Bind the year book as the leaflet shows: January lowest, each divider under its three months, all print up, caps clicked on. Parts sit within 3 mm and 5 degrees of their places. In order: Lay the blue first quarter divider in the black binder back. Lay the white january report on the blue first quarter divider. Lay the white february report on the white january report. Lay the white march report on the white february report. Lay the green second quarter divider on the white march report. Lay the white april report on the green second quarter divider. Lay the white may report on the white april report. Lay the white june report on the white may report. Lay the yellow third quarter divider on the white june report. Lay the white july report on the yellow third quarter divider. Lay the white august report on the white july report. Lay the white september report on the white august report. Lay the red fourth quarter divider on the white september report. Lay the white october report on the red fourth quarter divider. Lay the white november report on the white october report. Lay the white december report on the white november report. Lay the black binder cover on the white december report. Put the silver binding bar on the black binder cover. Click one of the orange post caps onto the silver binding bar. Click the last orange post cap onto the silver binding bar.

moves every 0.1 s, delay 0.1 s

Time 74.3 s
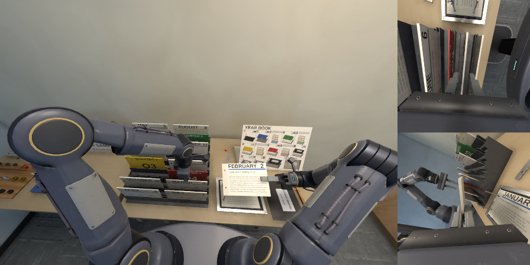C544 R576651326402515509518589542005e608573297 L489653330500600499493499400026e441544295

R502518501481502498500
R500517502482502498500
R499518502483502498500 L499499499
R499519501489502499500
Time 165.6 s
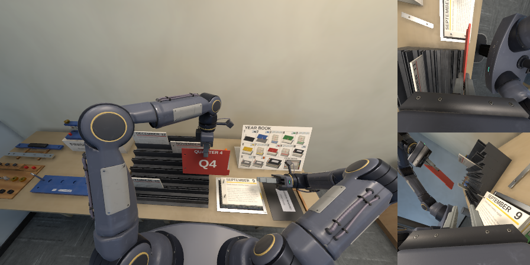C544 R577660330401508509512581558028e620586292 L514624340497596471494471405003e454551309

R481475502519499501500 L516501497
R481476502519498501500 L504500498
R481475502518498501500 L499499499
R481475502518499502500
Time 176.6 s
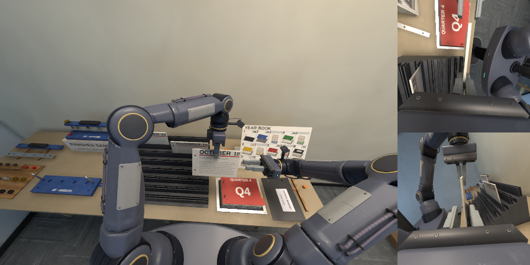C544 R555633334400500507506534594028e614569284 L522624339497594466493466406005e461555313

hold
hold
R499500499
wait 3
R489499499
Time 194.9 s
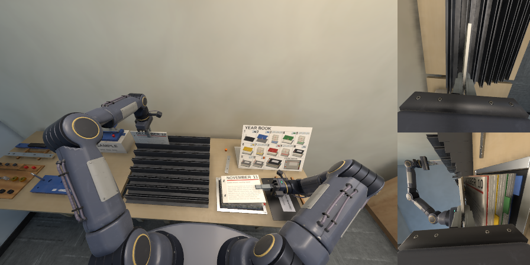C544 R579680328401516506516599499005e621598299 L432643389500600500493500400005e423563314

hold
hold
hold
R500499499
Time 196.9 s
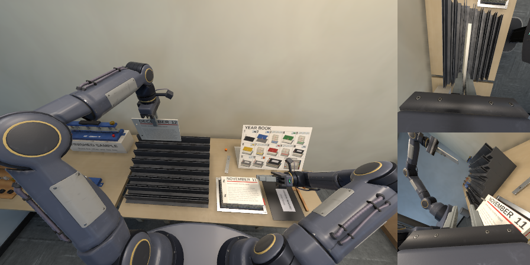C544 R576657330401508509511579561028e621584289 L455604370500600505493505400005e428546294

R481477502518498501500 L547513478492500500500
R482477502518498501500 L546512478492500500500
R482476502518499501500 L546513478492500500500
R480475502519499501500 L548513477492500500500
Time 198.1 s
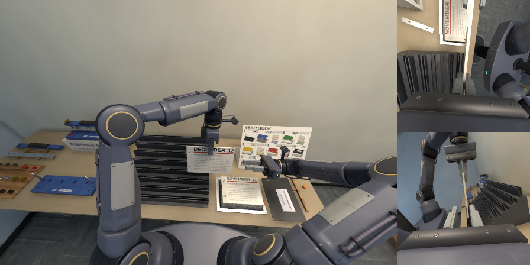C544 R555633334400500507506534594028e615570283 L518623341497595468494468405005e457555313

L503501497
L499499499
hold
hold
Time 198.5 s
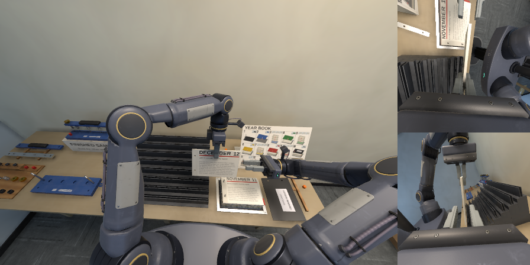C544 R555633334400500507506535594028e615570283 L522624339497594466494466406005e460556315

hold
L498499499
hold
L498499499
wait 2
R489499499
R479499499
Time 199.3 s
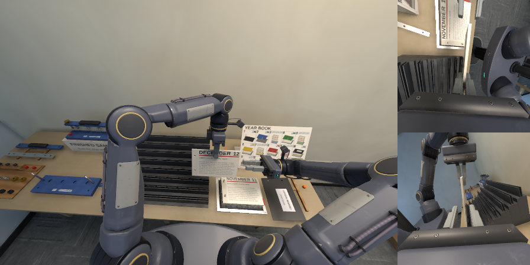C544 R555633334400500507506535594028e615570283 L522624339497594466494466406005e460556314

R474499500501500500500e498502505
R473499500e499503505
R476499500
R479499500500500500500
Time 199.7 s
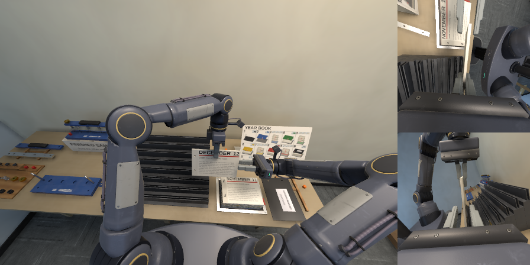C544 R545633334400500507506534594028e614570285 L522624339497594466494466406005e460556314

R486499499
hold
R499499499
R500499499500500500472
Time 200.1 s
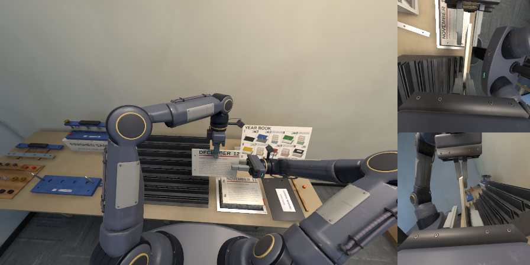C544 R540633334400500507506534594028e613570287 L522624339497594466494466406005e460556314

hold
hold
hold
hold
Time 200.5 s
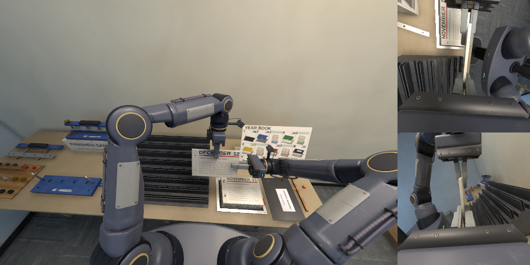C544 R540633335400500507506534594005e613570287 L522624339497594466494466406005e460556314

hold
L498499500500500500521
hold
hold
hold
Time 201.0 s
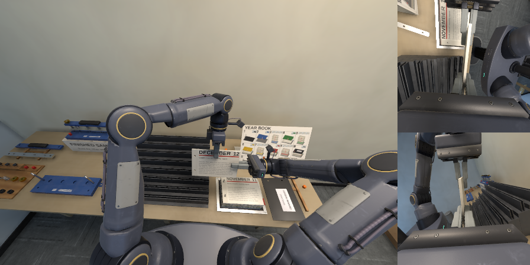C544 R540633335400500507506534594005e613570286 L522624339497594466494466406007e460556315

hold
hold
R499501498 L499497499
R504511495497500500500 L500485505501499500500
R511521491493500500500 L502473512501497500510
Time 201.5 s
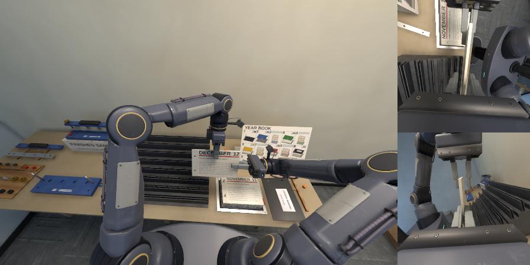C544 R540633334400500506506534594005e613570287 L522624339497594466494466406026e460556315

R521520490488501500500 L504479515503491500500
R530514492484501499500 L506494515505485500500
R533511493481501498500 L507502514506482500500
R533511493481502499500 L508505513506482500500
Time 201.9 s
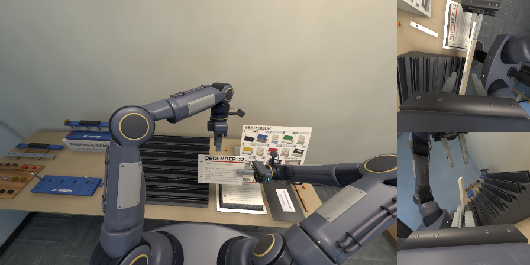C544 R549641331400502507507549587005e616573286 L524616345501595470506470405036e462556314

R533511493481502499500 L508505513506482500500
R532511494482501499500 L507505513506482500500
R532512495481501499500 L506506514506481500500
R530512495481501499500 L506506514506482500500
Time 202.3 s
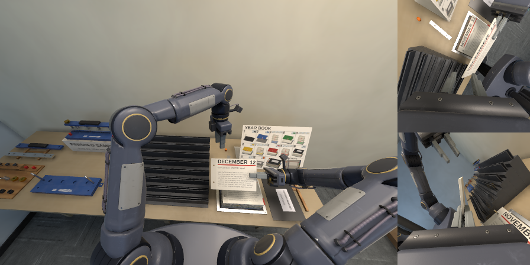C544 R564646328401506509510572569005e617574285 L528619352508598480532478408036e463555313

R524512496482501499500 L507506513506483500500
R519514497482502499500 L506506513506482501500
R513516498482502499500 L506505513506482501500
R509516499482501499500 L506505514506482500500
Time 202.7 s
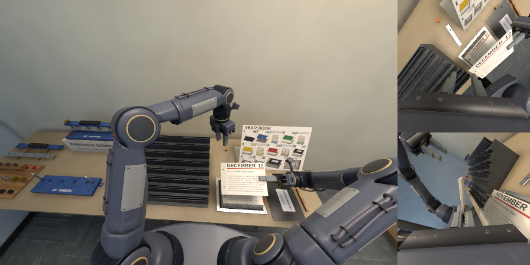C544 R575653327401510509513588545005e619578287 L531622358511599491557486419036e466555312

R505518500481501499500 L506505514506482500500
R502519501481501499500 L506505513506482500500
R500519501482501499500 L506505513507482500500
R500518501484502499500 L505505513507483500500
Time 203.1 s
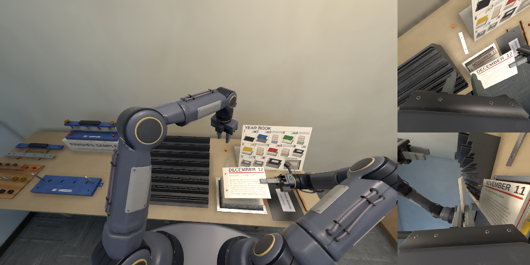C544 R579660327401513507514597521005e619583292 L534624364512599502575492434036e470555311

R500519501489501499500 L505505513506482500500
R499520500494500500500 L505505513506482500500
R499512499497500500500e504513502 L505504512505485500500
R499503499 L503503509504488500500
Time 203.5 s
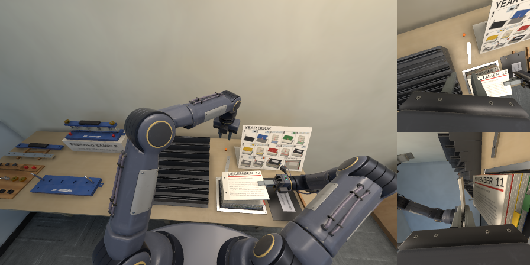C544 R579670328401516505516599500005e619590296 L538627371509598515591498459036e475555309

L501501504503492500500
L499499501
hold
hold
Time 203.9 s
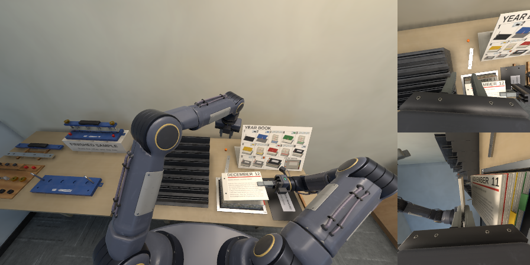C544 R579671328401516506516599499005e620590296 L539628374506598520596500471036e478556309

R499503499
R499507499500501500500
R500509499
R500510499
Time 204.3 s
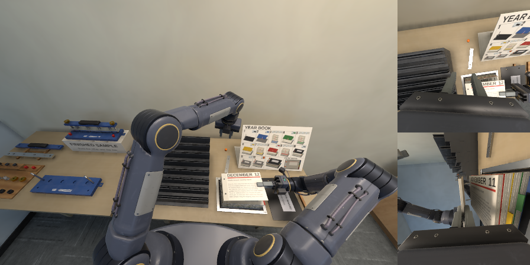C544 R579673328402516506516599499005e620591296 L539628374506598520596500471036e478556309

R499511499
R499512500500500500532
R499507499
R499502499
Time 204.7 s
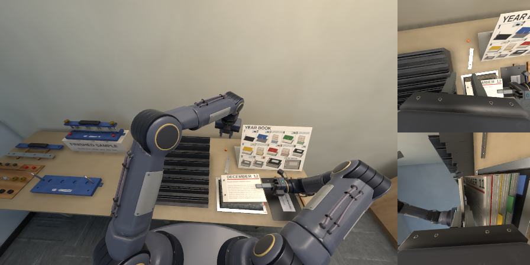C544 R579678328402516506516599498005e621596297 L539628374506598520596500471036e478556309

hold
hold
hold
hold
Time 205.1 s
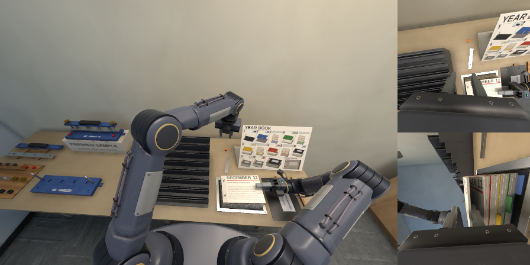C544 R579678328402516506516599498037e621597298 L539628374506598520596500471036e478556309

hold
R501499499 L500501499
R515499498 L502508500
R530499496501501500487 L504516501
R538499492501504500500 L506525502
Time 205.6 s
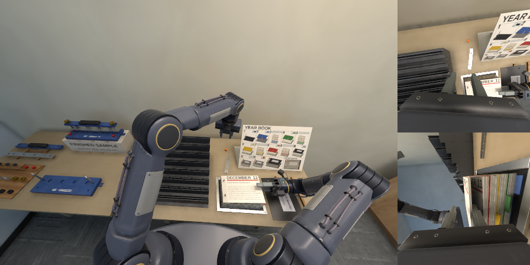C544 R582678328401516506516599499037e622597297 L540629374507598520596500471036e479557309

R538499488501508500500 L508529502
R531499484502513500500 L508531502
R523499480502517499500 L507531503
R519499478502519499500 L508532503500500500500
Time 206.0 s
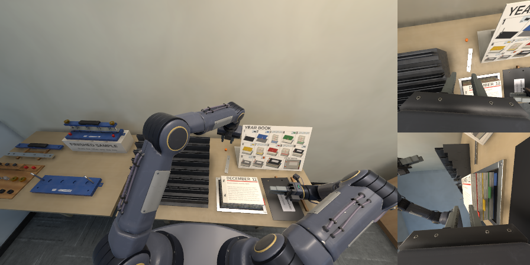C544 R597678323403516518516599499024e626599290 L543641375506598520596500471036e483561313

R517499478503519499500 L509531503
R517499479503518500500 L509530503
R518499479502519499500 L508531503
R517499479502519499500 L508531503
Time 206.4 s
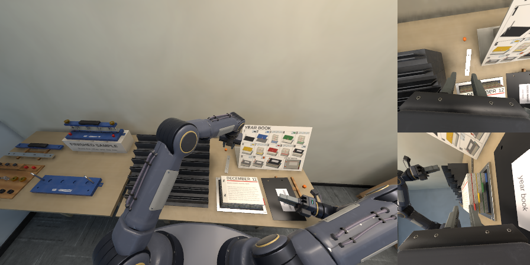C544 R606678314412515545516599498024e631596277 L547656377506598520596500471036e489569317

R517499479503518499500 L508531503
R517500479503518500500 L509531503
R518500478502519500500 L509532503
R517501479502519499500 L507530502
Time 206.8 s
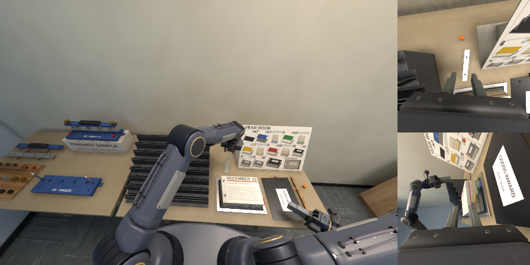C544 R613678306426515566517599497024e633595265 L551668379506598520596500471036e494579320

R515503480503518499500 L505527502
R514505480503518499500 L503524501
R513507481502519499500 L502522500
R512509482502519499500 L500519499
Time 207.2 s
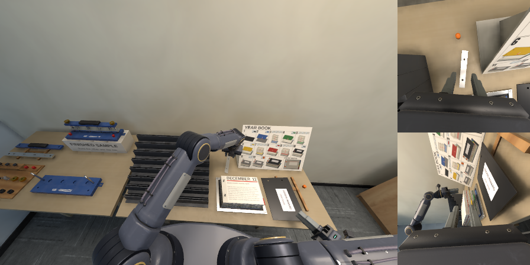C544 R621680296451512586517599496024e635597254 L554682380506598520596500471036e499588322

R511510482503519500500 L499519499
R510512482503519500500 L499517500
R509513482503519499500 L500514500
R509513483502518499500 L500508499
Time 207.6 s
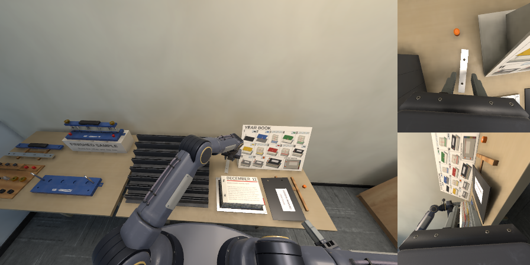C544 R626685288478509597516599495024e636603243 L554691380506598520596500471036e500593324

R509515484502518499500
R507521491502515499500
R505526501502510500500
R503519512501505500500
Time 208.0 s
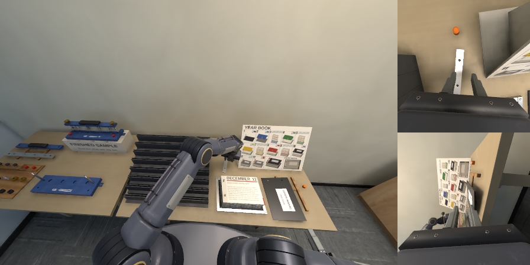C544 R630692283503506600516599494024e636612234 L555693380506598520596500471036e501595324

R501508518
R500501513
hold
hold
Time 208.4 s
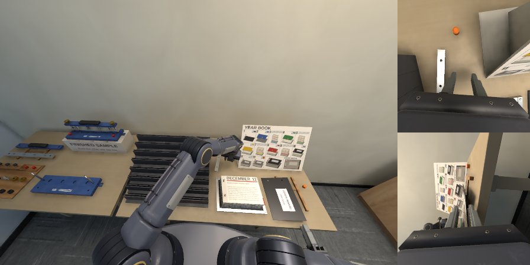C544 R631698288507505600515599494024e636618236 L555693380506598520596500471036e501595324

R499499499
R499500500499500500500 L498499500500500500503
R500500506497501500500 L493499502498500501500
R501500511495501500500 L488499505496500501500
R501500514 L485500507495500501500
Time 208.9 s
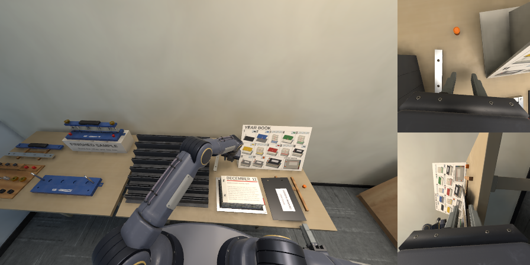C544 R631698289508506600515599493024e636617237 L554693381506598519596500471036e500595324

R501499514 L482500508494499501500
R500499513 L482500508494499502500
R500498513 L481500509494500502500
R499497512 L483500508494500501500
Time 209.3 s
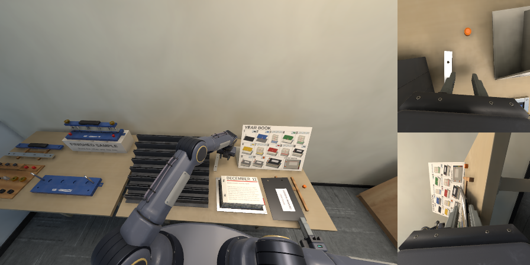C544 R632698296508510599515598489024e637615240 L547693384503599510596500472039e496599328

R499495511 L483499507494499501500
R499490507 L485499506495499502500
R498487503 L489499505497500501500
R498491500 L493500502
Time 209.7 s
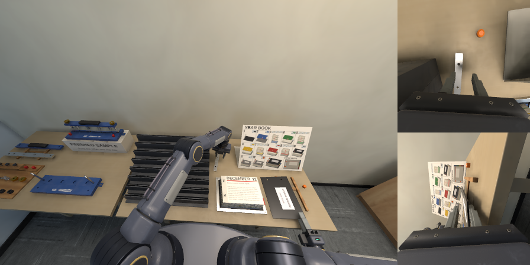C544 R632696300508510599515598489024e637613243 L540694388501600502596500472039e493605331

R498496499500500500500
hold
R499499499500500500476
hold
